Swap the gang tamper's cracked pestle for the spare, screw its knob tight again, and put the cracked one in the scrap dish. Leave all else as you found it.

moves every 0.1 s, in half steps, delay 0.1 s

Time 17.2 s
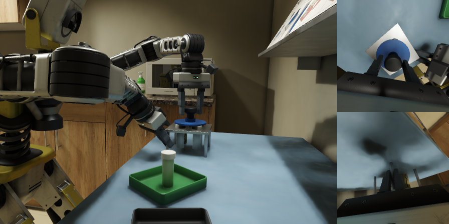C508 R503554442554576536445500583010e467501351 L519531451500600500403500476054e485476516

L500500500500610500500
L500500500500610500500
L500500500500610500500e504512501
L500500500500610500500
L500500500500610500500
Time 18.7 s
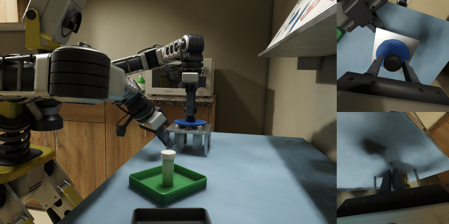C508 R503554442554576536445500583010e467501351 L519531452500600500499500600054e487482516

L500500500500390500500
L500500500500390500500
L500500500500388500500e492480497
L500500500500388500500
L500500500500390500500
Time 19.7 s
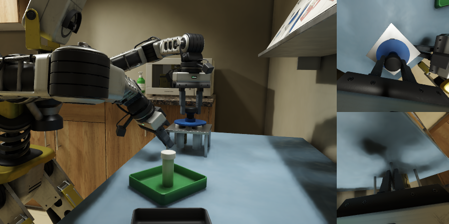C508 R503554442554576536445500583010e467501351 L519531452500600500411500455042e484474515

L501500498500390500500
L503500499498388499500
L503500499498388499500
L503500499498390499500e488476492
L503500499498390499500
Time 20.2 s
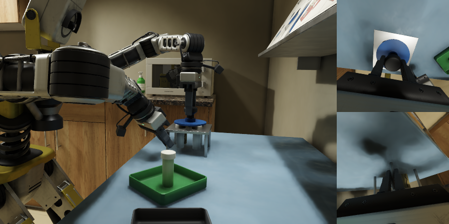C508 R503554442554576536445500583010e467501351 L518531452500600500491500400042e482469513

L503500499498388499500
L502500501498388499500
L502500501498390499500
L502500501500390500500
L502500501500388500500e484472484
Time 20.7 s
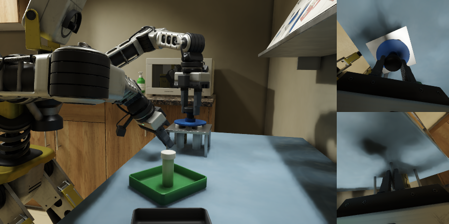C508 R503554442554576536445500583010e467501351 L519531451500600500580500439042e479463511

L502500501501388498500
L502500501501396498500
L502500501500434500500
hold
L500500500501496498500
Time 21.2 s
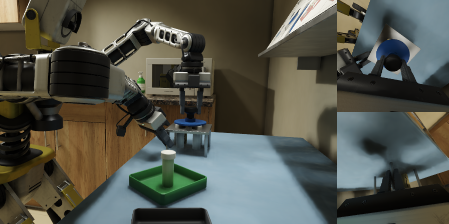C508 R503554442554576536445500583010e467501351 L519531451500600500599500515042e476458507

hold
hold
L500500500500546500512
L500500500500592500500
L502500501501610498500
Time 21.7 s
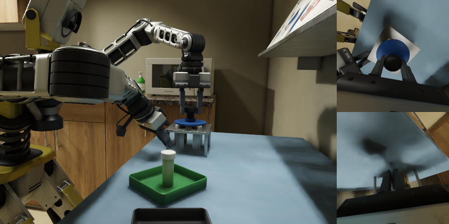C508 R503554442554576536445500583010e467501351 L519531451499600500600501494054e478461509

L500500500501610498500
L500500500500610500500
L500500500500610500500
L500502500500610500500e509518510
L498502499500610500500
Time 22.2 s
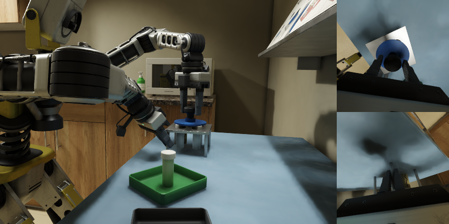C508 R503554442554576536445500583010e467501351 L519531451500600500548500412054e481467512

L500500500500612500500
L500500500500612500500
L500500500500610500500
L500500500500610500500
L500500500500610500500e505514504
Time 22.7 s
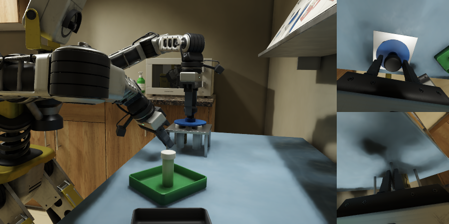C508 R503554442554576536445500583010e467501351 L519531451500600500451500413054e484473515

L500500500500610500500
L500500500500610500500
L500502500500610500500
L500500500500612500500
L500500500500612500500e506512502
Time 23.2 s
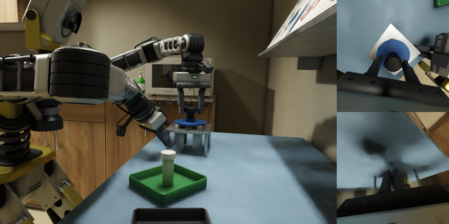C508 R503554442554576536445500583010e467501351 L519531452500600500400500496054e485477516

L500500500500610500500
L500500500500610500500
L500502500500610500500
L500502500500610500500
L500500500500612500500e503508499
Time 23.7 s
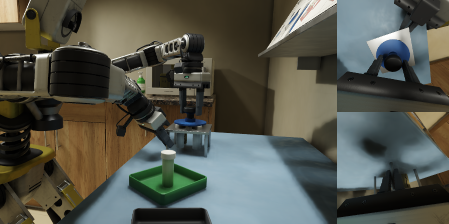C508 R503554442554576536445500583010e467501351 L519531452500600500444500583054e487481516

L500500500500612500500
L500498500500610500500
L500500500500602500500
L500502500500566500500
L500500500501518498476
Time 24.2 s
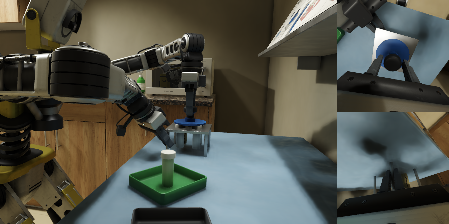C508 R503554442554576536445500583010e467501351 L519531451500600499535501594054e488484516

L500500500500458500500
L500500500500414500500
L500500500500394500500e494480500
L500500500500390500500
L500500500500388500500
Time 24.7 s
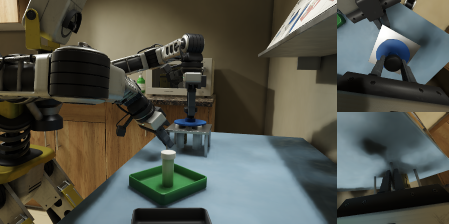C508 R503554442554576536445500583010e467501351 L519531452500600500479500598042e487481516

L500500500500388500500
L500500500500390500500
L500500500500390500500
L501500498500388500500e492480497
L501500498500388500500
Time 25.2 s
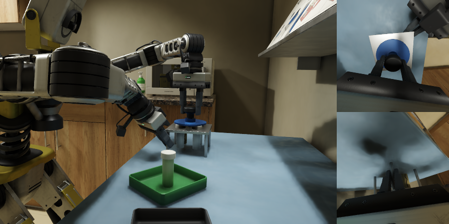C508 R503554442554576536445500583010e467501351 L519531452500600500406500534042e486478516

L501500498500390500500
L501500498498390499500
L501500498498388499500
L501500498500388500500e491478495
L501500498500390500500
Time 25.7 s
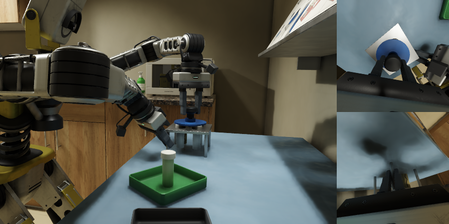C508 R503554442554576536445500583010e467501351 L519531452500600500422500438042e484473515

L503500499500390500500
L503500499500390500500
L503500499500388500500
L503500499500388500500e486474491
L503500499500390500500
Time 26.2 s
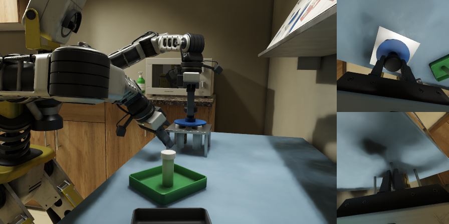C508 R503554442554576536445500583010e467501351 L518531451500600500511500401042e482468513

L502500501500390500500
L502500501501388498500
L502500501500388500500
L502500501500390500500
L502500501500390500500
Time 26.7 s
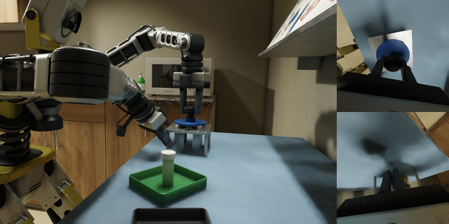C508 R503554442554576536445500583010e467501351 L519531451500600500590500457042e479462510

L502500501500396500500
L502500501500434500500
L500500500500474500500
hold
hold
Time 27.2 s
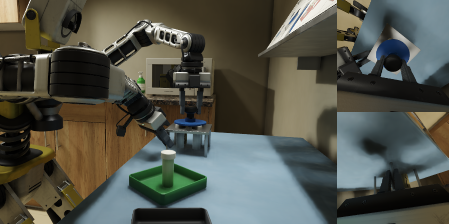C508 R503554442554576536445500583010e467501351 L519531451500600500599500516042e477459508

L500500500500546500512e503504503
L500500500500592500500
L500500500500610500500
L500500500500610500500
L500500500501610498500
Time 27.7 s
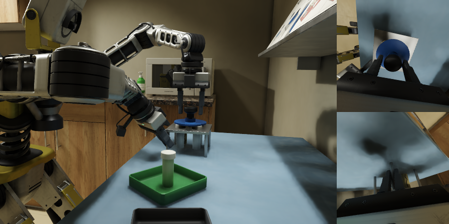C508 R503554442554576536445500583010e467501351 L519531451500600500589500455054e479463511

L500500500501610498500
L500500500500612500500
L500500500500612500500
L500500500500610500500e508516507
L500500500500610500500
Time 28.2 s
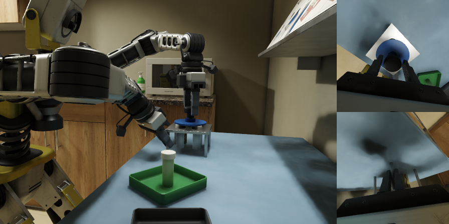C508 R503554442554576536445500583010e467501351 L519531451500600500509500400054e482469514

L500500500500610500500
L500500500500610500500
L500500500500610500500
L500500500500612500500e505514504
L500500500500612500500
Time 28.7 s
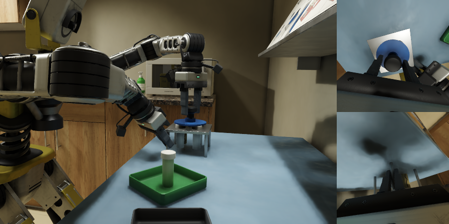C508 R503554442554576536445500583010e467501351 L519531451500600500420500439054e485474515

L500500500500610500500
L500500500500610500500
L500500500500610500500
L500500500500610500500e504512501
L500500500500610500500
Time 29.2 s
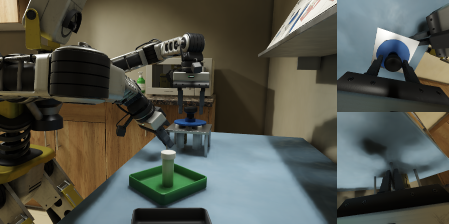C508 R503554442554576536445500583010e467501351 L519531451500600500407500536054e486479516

L500500500500612500500
L500502500500612500500
L500500500500610500500
L500500500500610500500e502508501
L500500500500610500500
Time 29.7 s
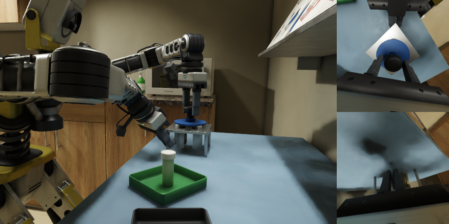C508 R503554442554576536445500583010e467501351 L519531451500600500481500598054e487482516

L500500500500604500500
L500500500500566500500
L500500500500518500476
L500500500500458500500
L500500500500414500500
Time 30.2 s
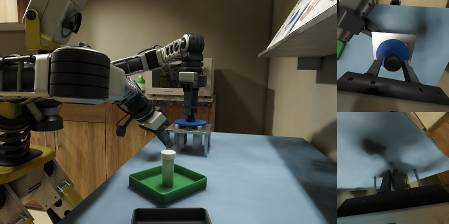C508 R503554442554576536445500583010e467501351 L519531451500600500535500594042e488484516

L500500500500394500500e496484499
L500500500500390500500
L500498500500388500500
L500498500500388500500
L500498500500388500500e495482496
